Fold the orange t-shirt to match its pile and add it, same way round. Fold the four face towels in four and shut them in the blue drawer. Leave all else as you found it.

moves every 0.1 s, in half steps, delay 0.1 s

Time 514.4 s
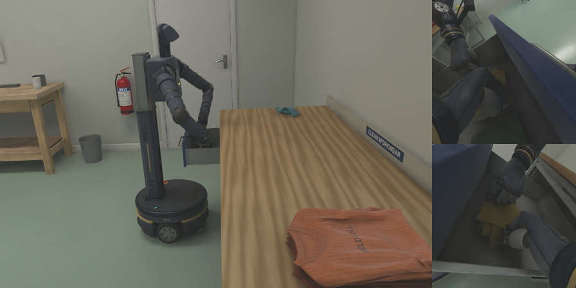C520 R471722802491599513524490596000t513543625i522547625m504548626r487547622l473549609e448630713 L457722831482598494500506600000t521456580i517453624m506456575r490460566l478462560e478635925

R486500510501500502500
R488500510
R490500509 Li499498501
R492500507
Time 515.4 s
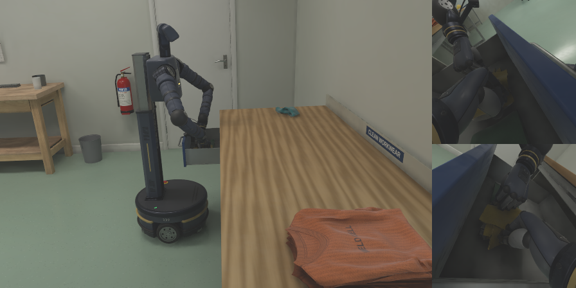C520 R467722805491599513524490596000t513543625i522547625m504548626r487546622l473549609e446633713 L457722831482598494500506600000t521456580i517452625m506456575r490460566l478462560e478635925

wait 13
Li500499500
hold
hold
Li500502499
Li500504499
Li501505498
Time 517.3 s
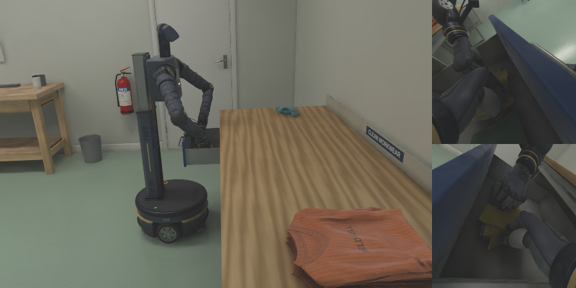C520 R467722805491599513524490596000t513543625i522547625m504548626r487546622l473549609e446633713 L457722831482598494500506600000t521456580i517453624m506456575r490460566l478462560e478635925

Li500503499
Li499497501
Li499495502
Li499497501
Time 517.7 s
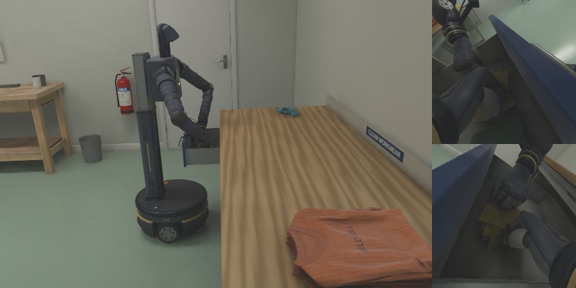C520 R467722805491599513524490596000t513543625i522547625m504548626r487546622l473549609e446633713 L457722831482598494500506600000t521456580i518455623m506456575r490460566l478462560e478635925

Li500498501
hold
Li500498501
hold
Li499498501
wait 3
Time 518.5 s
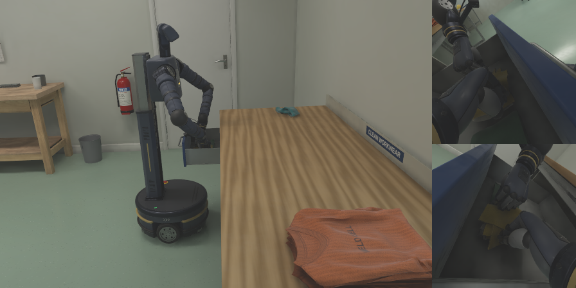C520 R467722805491599513524490596000t513543625i522547625m504548626r487546622l473549609e446633713 L457722831482598494500506600000t521456580i517453624m506456575r490460566l478462560e478635925

hold
Rt503519493
hold
hold
hold
Li499497501
hold
hold
hold
hold
hold
Li499500500
Li499500500
Li500501500
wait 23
Li500499500
hold
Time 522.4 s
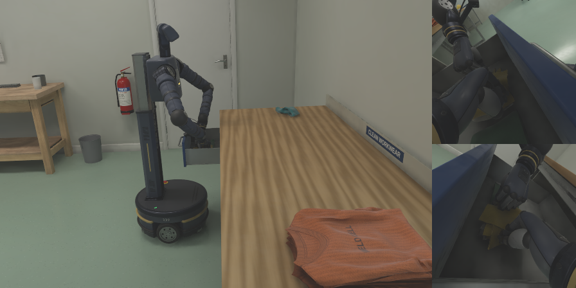C520 R467722805491599513524490596000t513543625i522547625m504548626r487546622l473549609e446633713 L457722831482598494500506600000t521456580i517452624m506456575r490460566l478462560e478635925

hold
Li500501500
Li500503499
Li500501500
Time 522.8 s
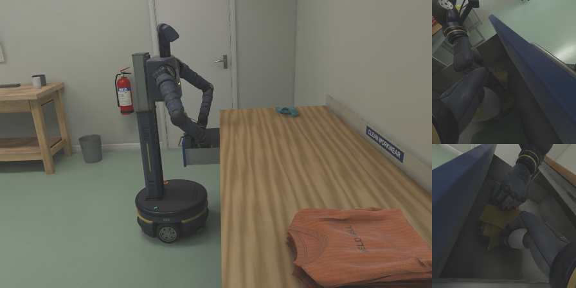C520 R467722805491599513524490596000t513543625i522547625m504548626r487546622l473549609e446633713 L457722831482598494500506600000t521456580i517452624m506456575r490460566l478462560e478635925

Li500499500
hold
hold
hold
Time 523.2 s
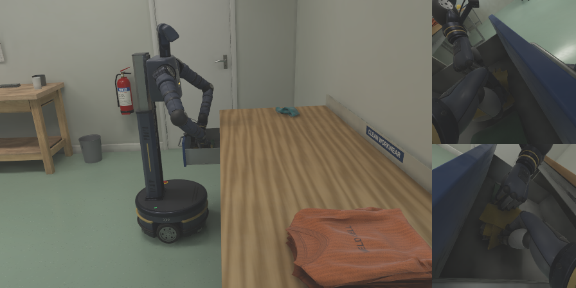C520 R467722805491599513524490596000t513543625i522548625m504548626r487546622l473549609e446633713 L457722831482598494500506600000t521456580i518455624m506456575r490460566l478462560e478635925

Li500498501
hold
hold
Li499498501
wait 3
Li499498501
Li499497501
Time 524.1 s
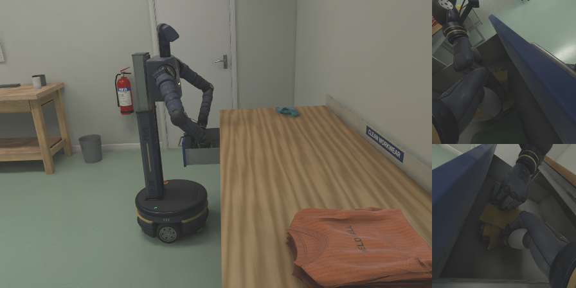C520 R467722805491599513524490596000t513543625i522548625m504548626r487546622l473549609e446633713 L457722831482598494500506600000t521456580i517453624m506456575r490460566l478462560e478635925

hold
hold
hold
hold
hold
hold
hold
Li499500500
Li500501500
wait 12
R502500499
R503500497
R508500493
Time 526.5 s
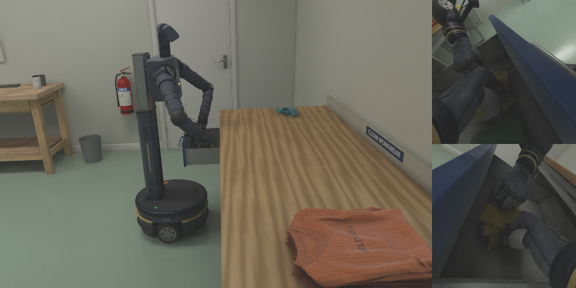C520 R467722805491599513524490596000t513543625i522548625m504548626r487546622l473549609e446632713 L457722831482598494500506600000t521456580i517453624m506456575r490460566l478462560e478635925

R512500490
R514500490499500498500m500494497
R515500487
R515500487
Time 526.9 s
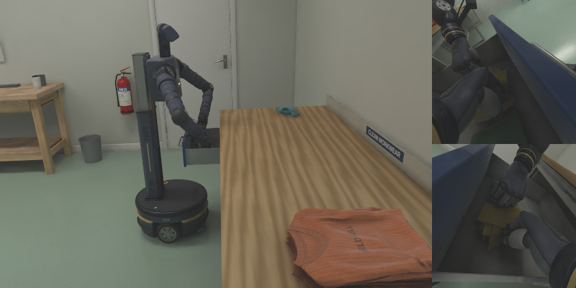C520 R469722803491599513524490596000t513543625i522548625m504548626r487546622l473549609e447631713 L457722831482598494500506600000t521456580i517452624m506456575r490460566l478462560e478635925

R514500490
R508500493
R505500496499500498500r500501500
R501498498t503511496i499497498m501500498r500505500l499504500 L500492500
